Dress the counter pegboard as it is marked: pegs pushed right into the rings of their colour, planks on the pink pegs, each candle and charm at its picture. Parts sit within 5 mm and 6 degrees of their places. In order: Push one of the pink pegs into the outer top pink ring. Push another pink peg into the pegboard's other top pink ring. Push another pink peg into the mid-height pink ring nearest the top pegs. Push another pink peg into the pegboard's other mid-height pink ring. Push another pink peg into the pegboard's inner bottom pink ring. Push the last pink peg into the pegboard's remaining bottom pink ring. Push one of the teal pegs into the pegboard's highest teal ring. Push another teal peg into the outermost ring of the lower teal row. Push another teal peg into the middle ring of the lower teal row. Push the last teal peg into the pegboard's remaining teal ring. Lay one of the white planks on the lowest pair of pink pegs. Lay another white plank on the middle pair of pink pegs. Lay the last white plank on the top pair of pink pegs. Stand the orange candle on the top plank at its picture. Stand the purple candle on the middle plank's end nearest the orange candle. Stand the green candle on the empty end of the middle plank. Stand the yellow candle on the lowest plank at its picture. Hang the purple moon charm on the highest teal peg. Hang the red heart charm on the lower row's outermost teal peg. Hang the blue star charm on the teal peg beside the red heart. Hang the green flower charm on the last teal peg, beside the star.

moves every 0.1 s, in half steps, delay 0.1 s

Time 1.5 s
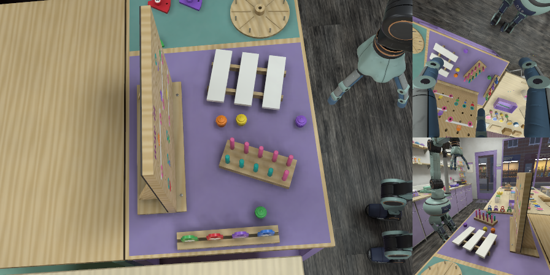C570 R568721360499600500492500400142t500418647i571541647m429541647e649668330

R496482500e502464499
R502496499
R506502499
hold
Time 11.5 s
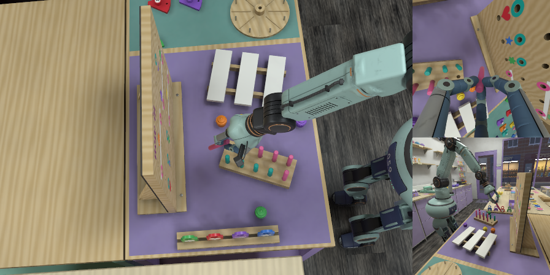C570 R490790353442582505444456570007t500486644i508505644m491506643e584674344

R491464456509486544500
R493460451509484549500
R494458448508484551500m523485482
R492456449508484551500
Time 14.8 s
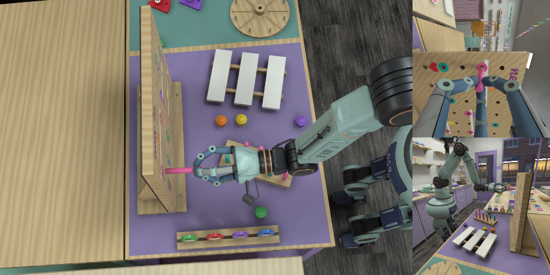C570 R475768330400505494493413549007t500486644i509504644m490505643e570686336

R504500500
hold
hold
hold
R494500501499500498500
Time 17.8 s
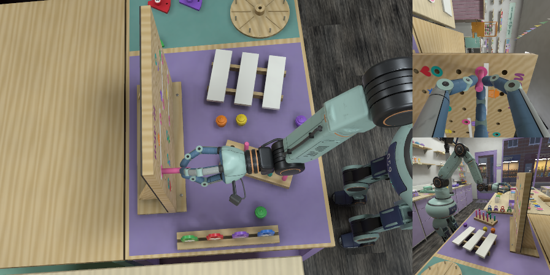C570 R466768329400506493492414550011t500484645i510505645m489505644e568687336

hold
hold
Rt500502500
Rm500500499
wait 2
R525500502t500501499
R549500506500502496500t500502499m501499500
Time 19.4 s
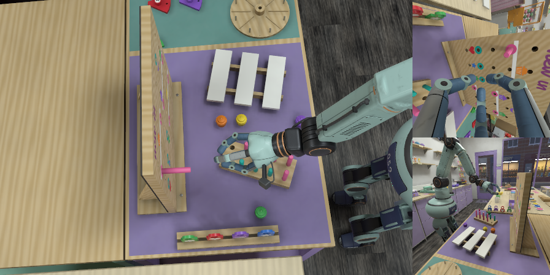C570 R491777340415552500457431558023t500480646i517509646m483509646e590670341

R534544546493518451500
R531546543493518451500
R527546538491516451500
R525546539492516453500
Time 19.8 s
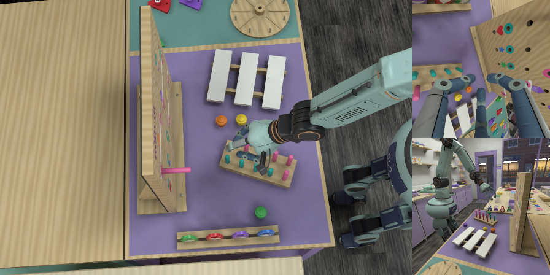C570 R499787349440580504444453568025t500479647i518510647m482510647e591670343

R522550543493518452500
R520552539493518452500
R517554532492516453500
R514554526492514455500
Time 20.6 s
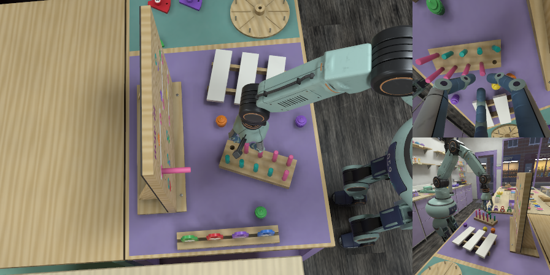C570 R508809362498600501445498584025t500479647i518510647m482510647e570686350

hold
R502502499
hold
hold
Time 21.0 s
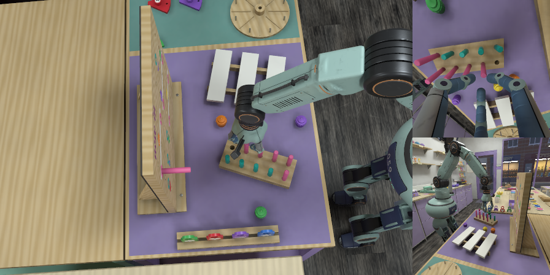C570 R508810362501600500445500584025t500479647i518510647m482510647e569687351

hold
R498516501
R496534500
R496544500498502501500
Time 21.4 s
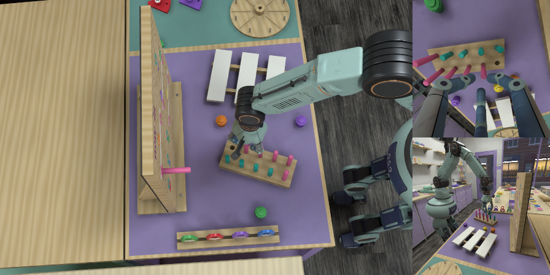C570 R508813362501600500445500584025t500479647i518510647m482510647e568688351

R498544501t500501500i499500500m501500500
R500532500t500505498i494497497m506497497
R500520500t500503500i498499500m502499500
R500508500t500505498i493496497m507496497
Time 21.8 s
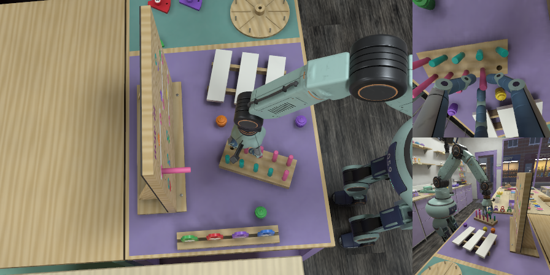C570 R507821362500600499446501584020t500482646i515509646m485509646e564693352

Rt500509496i488493494m512493494
Rt500499501i501501501m499501501
Ri503502502m496502502
Rt500506497i492496496m508496496
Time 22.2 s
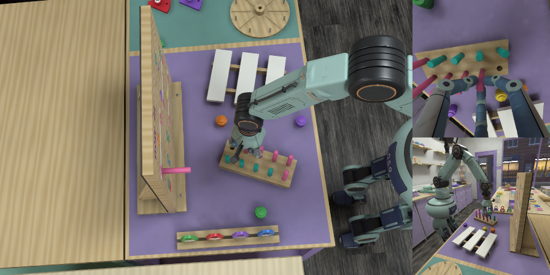C570 R507821362500600499446501584013t500484645i512507645m488507645e563694352

Rt500518490i478487485m522487485
Rt500524485i471483477m529483477
Rt500522487i474485479m526485479
Ri475485480m525485480
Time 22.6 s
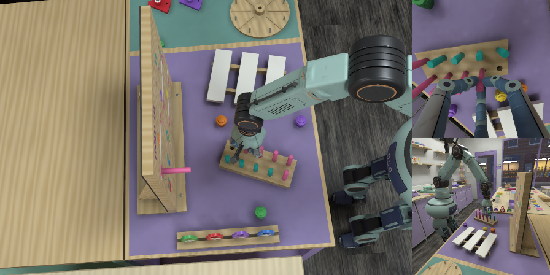C570 R507821362500600499446501584007t500487644i509506644m491506644e563694352

hold
hold
R500484500
R500468500
R500450500
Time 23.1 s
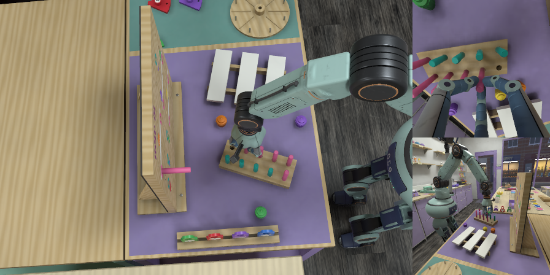C570 R507819362500600499446500584007t500487644i509506644m491506644e564693352

R500438500501498502500
R496434500505494515500
R489440501510490531500
R482446499512488541500
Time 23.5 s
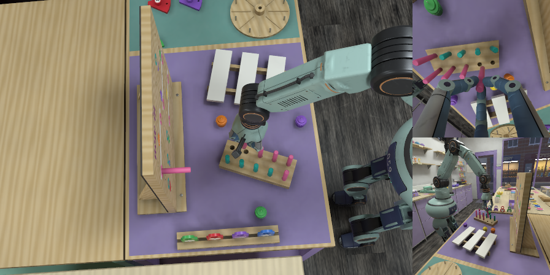C570 R506806362492600502444494582007t500487644i509506644m491506644e571685350

R474446501513486547500
R470452501514484549500
R468454502512484550500
R470458501512484550500
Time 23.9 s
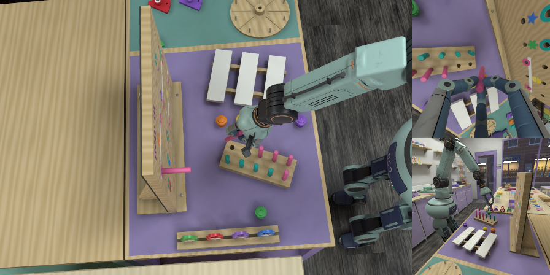C570 R500795362457590509442465574007t500487644i509506644m491506644e583675348

R469458505512484550500
R469458505513484551500
R471458504512484550500
R474458505510486550500
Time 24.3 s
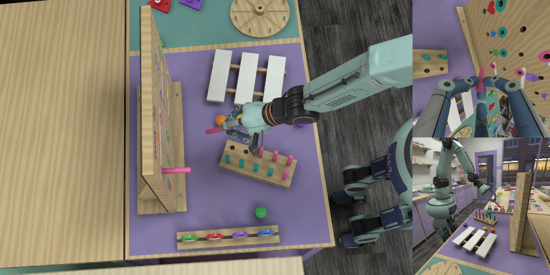C570 R492785363427567509452439563007t500487644i509506644m491506644e587672348

R474458505509486553500
R473458504509486553500
R471460504506488552500i476484481m525484480
R465466505506488550500
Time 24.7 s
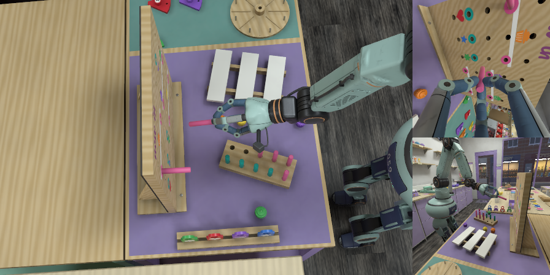C570 R486775364406535504473420554007t500487644i509506644m491506644e583675351

R461474502506488546500
R463484502504492538500
R467494500502494528500
R476498500500496515500
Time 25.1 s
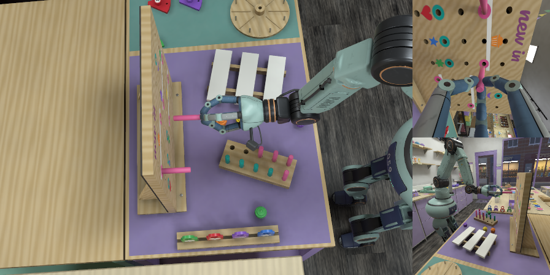C570 R478769364400505498495413549007t500487644i509505644m491506644e573684355

R487500500
R496500500
hold
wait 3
R492498502500498496500
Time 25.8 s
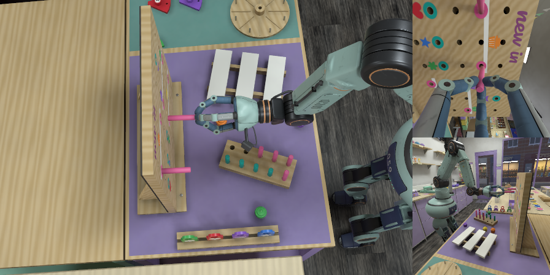C570 R476768364400501497498413549007t500487644i509505644m491506644e569688356

R486498502500498491500
R486498502501498493500
R487500500
R485500500
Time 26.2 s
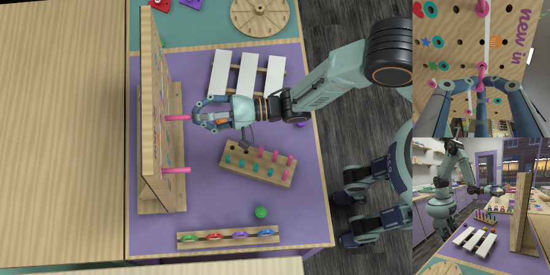C570 R473768365400505495494413549007t500487644i509505644m491506644e570687356

R487500500
R487500500
R488500499i476484480m524483480
R493500499
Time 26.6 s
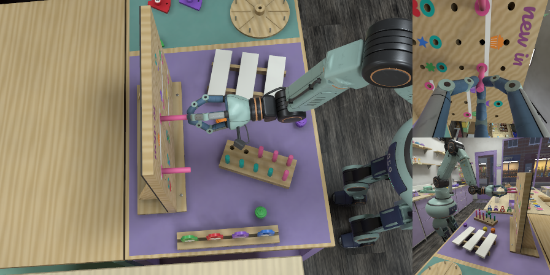C570 R470768365400505495493413549007t500487644i509505644m491506644e569688356

hold
hold
R504500500
R518498501
R528500503
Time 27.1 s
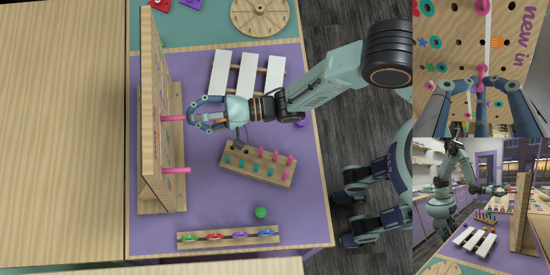C570 R470768365400505495493413549007t500486645i509505644m491505644e570687356

R532500503
hold
R503500501
R500500500
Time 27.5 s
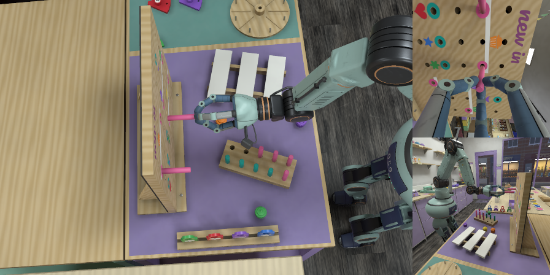C570 R475768365400505495493413549007t500487645i509505644m491505644e571686356

hold
hold
hold
hold
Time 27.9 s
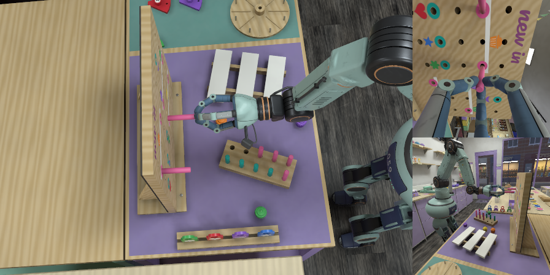C570 R475768365400505495493413549007t500487645i509505644m491505644e571686356

R493498499499500498500i477483481
R487496500500500496500
R486498498
R488500499
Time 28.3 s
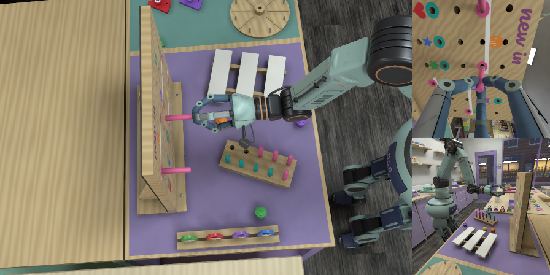C570 R473768365400507495492413549007t500486645i510505644m491505644e571686356

R488500499
R487500500
R487500500
R487500500
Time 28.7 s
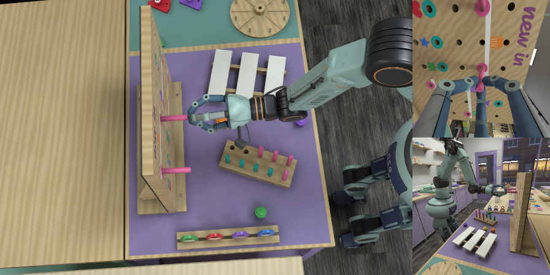C570 R471768365400507495492413549007t500486645i510505644m491505644e571686356

hold
hold
R482500499
R469500499
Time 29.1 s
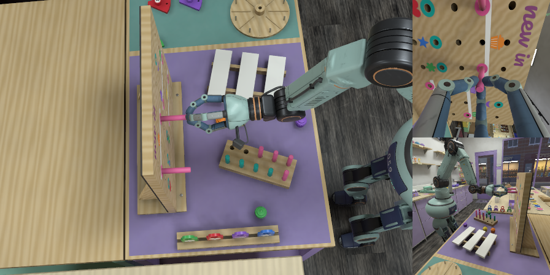C570 R469768365400507495491413549007t500486645i509505644m491505644e570687356

R466500498
R468500497
R472500497
R478500499
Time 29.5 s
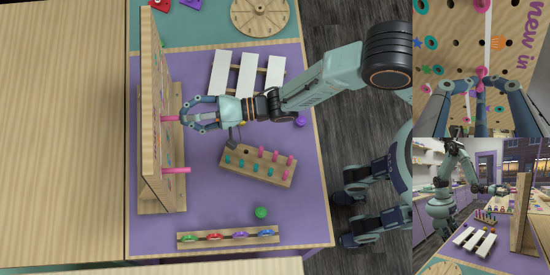C570 R465768364400507495491413549007t500486645i509505644m491505644e569689355

hold
hold
R496500500
R504500500t500517491i482488487m518487487
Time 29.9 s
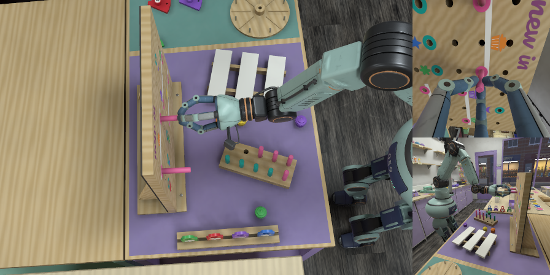C570 R465768364400507495491413549007t500486645i509505644m491505644e569689355

R504500500t500506497i493495496m507495496
Rt500499500i501500500m499500500
Rt500497500i503501500m498501500
R502500499t500497499m498501499
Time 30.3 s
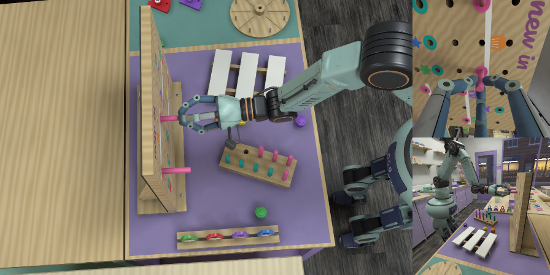C570 R465768364400507495492413549012t500484645i511506645m489506645e569688355

Ri502501499
Rt500499500
Rt500501500
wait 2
R525500502
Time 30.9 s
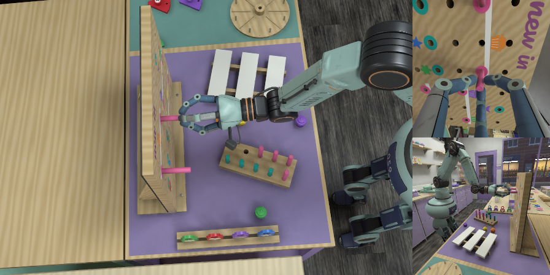C570 R465768364400507495492413549015t500483645i513507644m488507644e569688355

R550500503499502498500i499500500
R558504502497506484500
R556510498497508469500t500498501i502502502m497502502
R546518494496510458500t500497501i504503502m496503502
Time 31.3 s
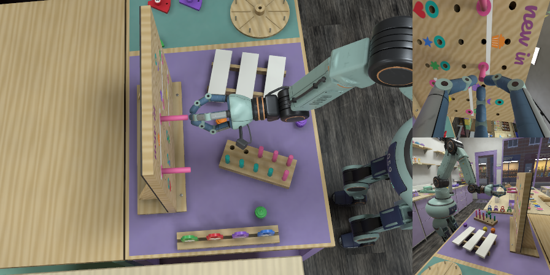C570 R475769365401515498486415550014t500483644i513507644m488507644e576681354

R535528490495514452500t500497501m495503502
R532536488492514449500t500498501i503502501
R534538487490514450500t500498501i502502501m497502501
R537538490491514451500i502501501
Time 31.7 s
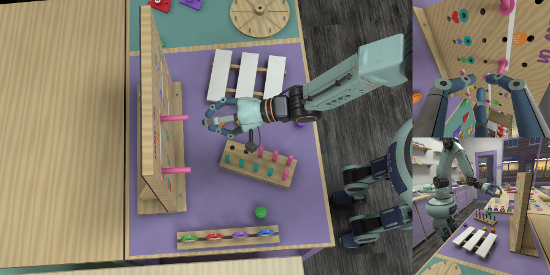C570 R483775363410544504465424556022t500480646i516509646m483509646e584674350

R541542490490514450500m499501501
R549544491490516450500
R553544491490516450500
R558546491488514450500
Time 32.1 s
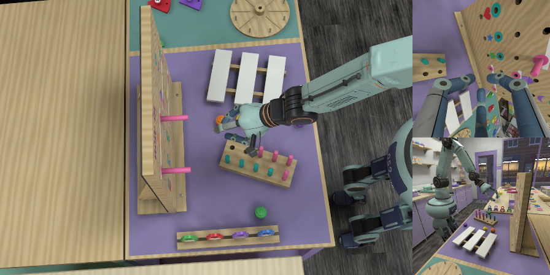C570 R493785361433574508448445566026t500479646i518510646m482511647e588671347

R561548494488516450500
R562550496490516450500
R560552497490516450500
R554554497490514454500
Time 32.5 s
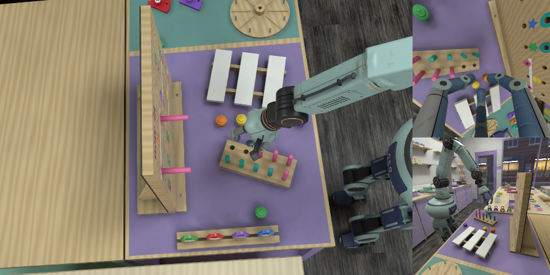C570 R507796359465593507441472576026t500479646i518510646m482511647e586673347

R545554497490514459500
R529548500491510467500
R513538500494508477500
R504524500497504488500
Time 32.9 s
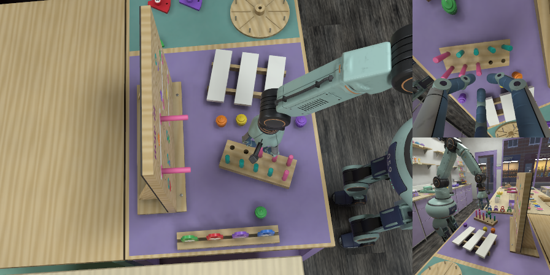C570 R517807358495600501444496583026t500479646i518510646m482511647e577680348

R503512501
hold
hold
hold
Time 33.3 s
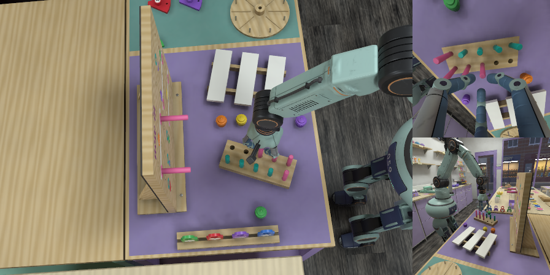C570 R518811358500600500446500584026t500479646i518510646m482511647e574682349

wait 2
R496516500
R494532501
R496542502
R500544500t500501500
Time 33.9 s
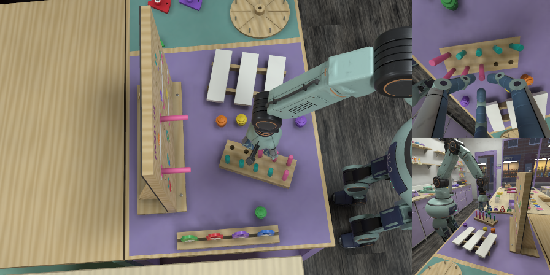C570 R517815358500600500446500584026t500479646i518510646m482511647e570686349

R502534499t500506498i492496497m508495497
R500520500t500503500i498499500m503498500
R500508500t500507497i490494495m511494495
Rt500498501i502501501m499501501
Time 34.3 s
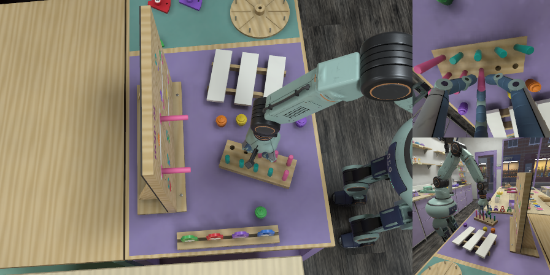C570 R517821358500600500446500584017t500483645i514508645m486508645e567689350

Rt500505498i493496497m507496497
Rt500500501i500500501m501500500
Rt500511495i487492492m514492492
Rt500519489i477487483m523487483
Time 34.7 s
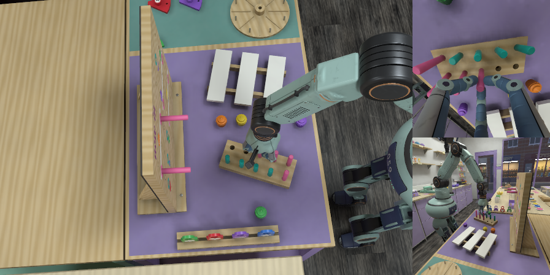C570 R517822358500600500446500584011t500485645i512507645m489506644e567689350

Rt500522486i474485479m526485479
Rt500520488i475486481m524486481
Rt500520488
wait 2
R500484500
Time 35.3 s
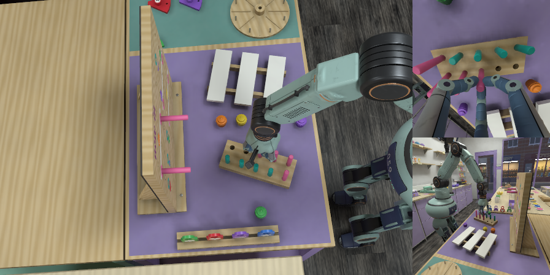C570 R517822358500600500446500584007t500487644i510506643m491505643e567689350

R500466500
R500448500
R498440501501500502500
R495440503505494515500
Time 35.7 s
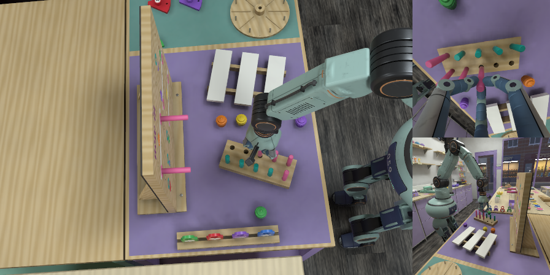C570 R517813358500600500446500584007t500487644i510506643m491505643e571685349

R487444506509488529500
R475454514511486539500
R465462519513486547500
R456466525515484551500
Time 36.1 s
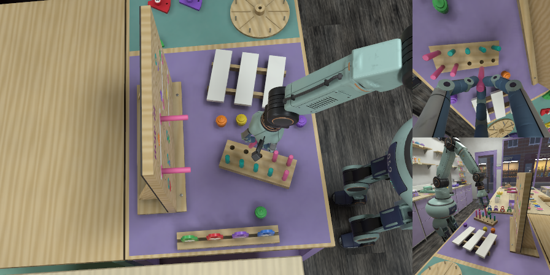C570 R513802361476597506441481578007t500487644i510506643m491505643e581676348

R453470528515484551500
R453476531514484549500
R452478533512484550500
R452478540513486551500
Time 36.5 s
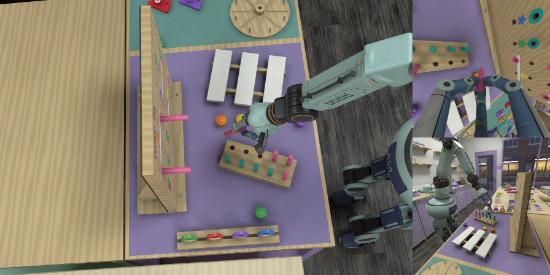C570 R500795368438577511446448566007t500487644i510506643m491505643e585674350

R456480538511486552500
R456480538511486552500
R457480535508486551500
R456480534506488552500
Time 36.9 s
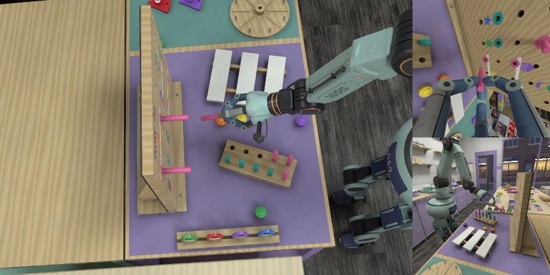C570 R489789376412548508464425556007t500487644i510506643m491505643e578680358

R457482531506488552500
R455486527506488550500
R455490521506488546500
R461496511504490538500
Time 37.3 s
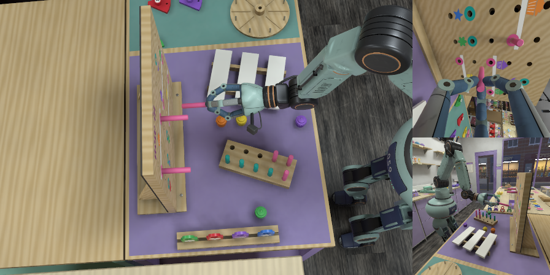C570 R479784382401513500489414550007t500487644i510506643m491505643e566695367

R469500503503492525500
R478500501502496514500
R487500501
R496500500
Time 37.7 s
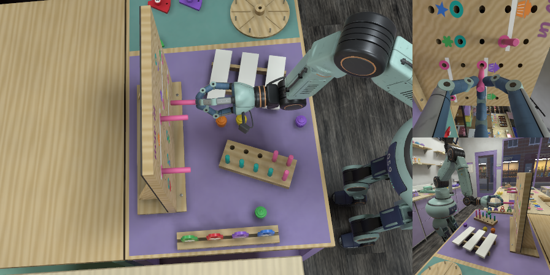C570 R475784382400501497498413549007t500487644i510506643m491505643e562701369

hold
hold
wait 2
R494498501499496498500
R487496500501494497500
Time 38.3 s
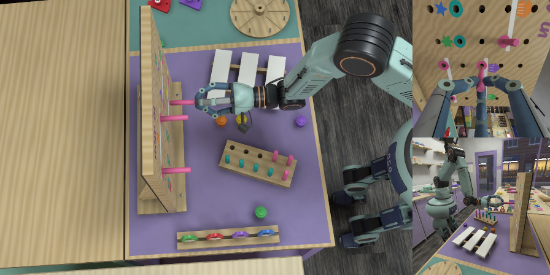C570 R474784382400501497497413549007t500487644i510506643m491505643e562702369

R485498500501496497500
R487500500
R487500500i476485481m523486482
R487500500
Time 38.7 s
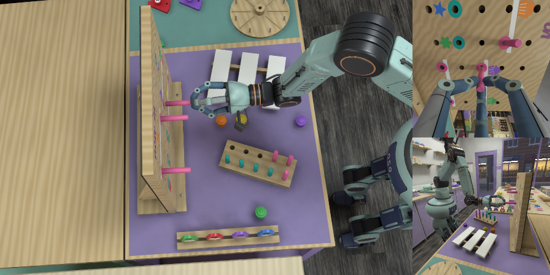C570 R471783382400502494495413549007t500487644i510506643m491505643e562702370

R488500499
R488500499
R491500500
R493500499
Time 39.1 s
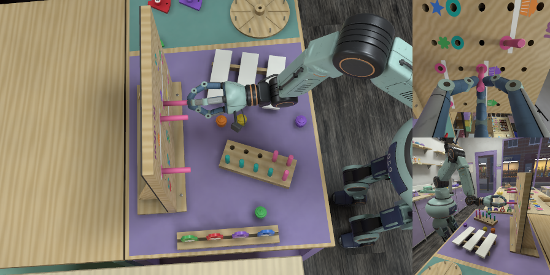C570 R469783382400502494495413549007t500487644i510505643m491505643e561703369

hold
hold
R484500499
R471500498
R468502497
